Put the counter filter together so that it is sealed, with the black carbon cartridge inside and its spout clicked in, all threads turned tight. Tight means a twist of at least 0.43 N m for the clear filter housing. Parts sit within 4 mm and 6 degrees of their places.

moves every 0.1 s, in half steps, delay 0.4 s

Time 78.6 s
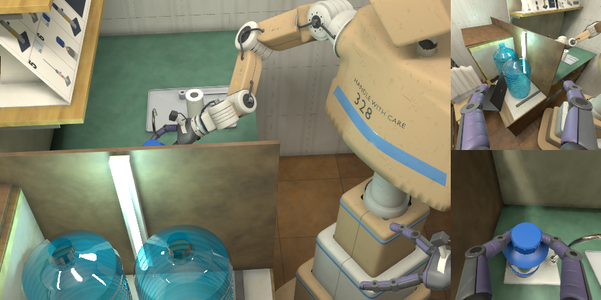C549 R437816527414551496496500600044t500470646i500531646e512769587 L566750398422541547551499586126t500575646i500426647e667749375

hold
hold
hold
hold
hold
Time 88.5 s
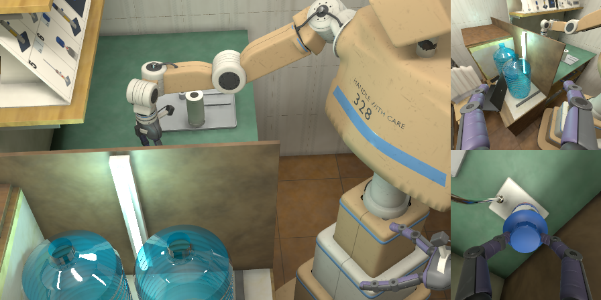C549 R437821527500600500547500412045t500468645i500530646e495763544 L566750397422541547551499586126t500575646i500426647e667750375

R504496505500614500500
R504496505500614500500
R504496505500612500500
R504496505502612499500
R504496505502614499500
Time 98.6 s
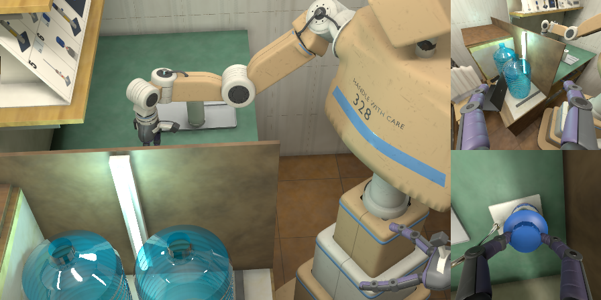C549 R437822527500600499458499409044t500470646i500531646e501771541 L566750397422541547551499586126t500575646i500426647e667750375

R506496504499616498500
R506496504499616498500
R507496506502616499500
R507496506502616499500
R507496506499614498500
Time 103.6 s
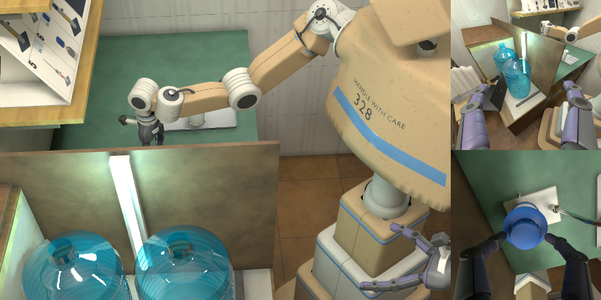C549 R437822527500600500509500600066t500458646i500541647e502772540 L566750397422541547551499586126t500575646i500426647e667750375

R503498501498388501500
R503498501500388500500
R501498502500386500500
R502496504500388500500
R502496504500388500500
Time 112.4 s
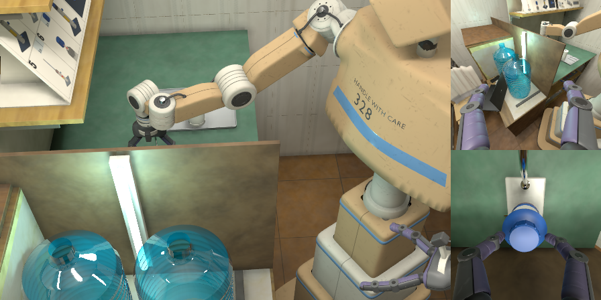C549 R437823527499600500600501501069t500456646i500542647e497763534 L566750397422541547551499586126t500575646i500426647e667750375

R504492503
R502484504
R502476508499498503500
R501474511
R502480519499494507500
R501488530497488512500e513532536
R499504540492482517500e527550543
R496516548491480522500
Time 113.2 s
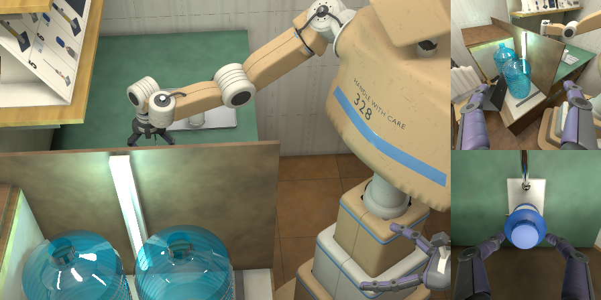C549 R436820528498600500600502502069t500456646i500542647e496763536 L566750397422541547551499586126t500575646i500426647e667750375

R496520548490480527500
R498518543490480527500
R502512537489482527500
R509502529488488530500
R519484522490498529500
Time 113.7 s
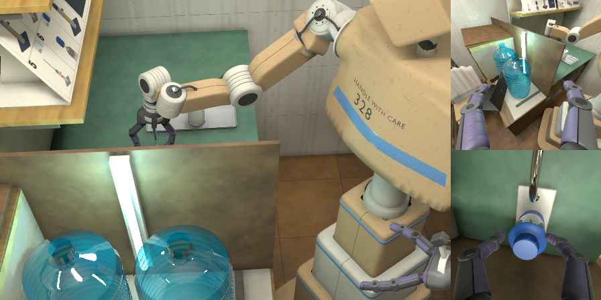C549 R435821538482598492597519516069t500456646i500542647e504775545 L566750398422541547551499586126t500575646i500426647e667750375

R530468517490506525500
R541452516492514519500e555538536
R549442515493522514500e556536571
R550440512497524508500e543522595
R545448512497524504500
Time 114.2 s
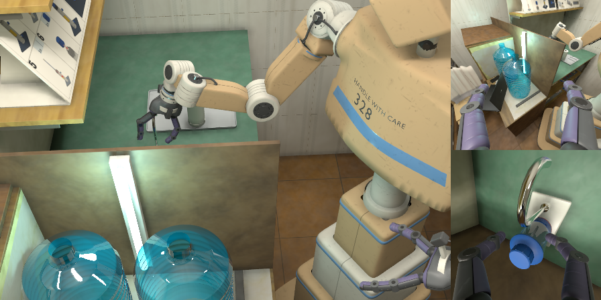C549 R438820544458589481587545519069t500456646i500542647e517786543 L566750397422541547551499586126t500575646i500426647e667749375

R536462512497520499500
R525476510496512497500
R513486505498506496500
R508492503
hold
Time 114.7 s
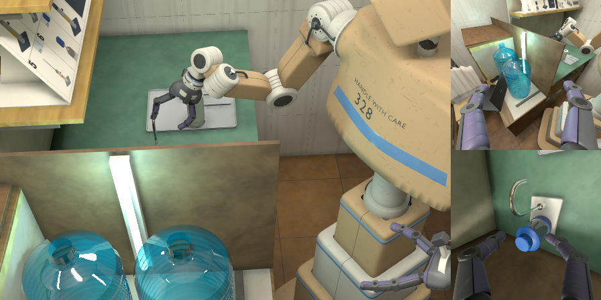C549 R449806548448585489585552501069t500456646i500542647e527790566 L567750398422541547551499586126t500575646i500426647e667749375

hold
hold
hold
hold
hold
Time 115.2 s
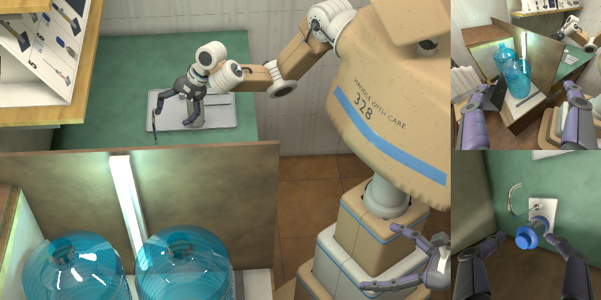C549 R451805549449585490586551499069t500456646i500542647e527789570 L566750397422541547551499586126t500575646i500426647e667749375

hold
R501498502
hold
hold
R501498502
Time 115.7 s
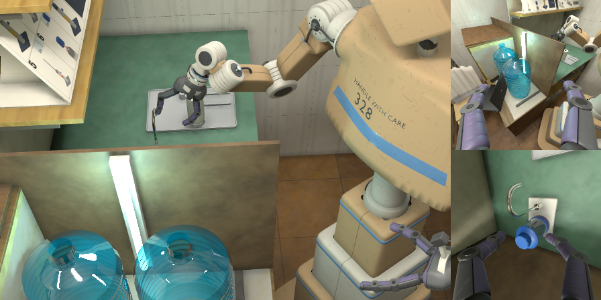C549 R451805549449585489586551498069t500456646i500542647e527789570 L566750397422541547551499586126t500575646i500426647e667749375

done
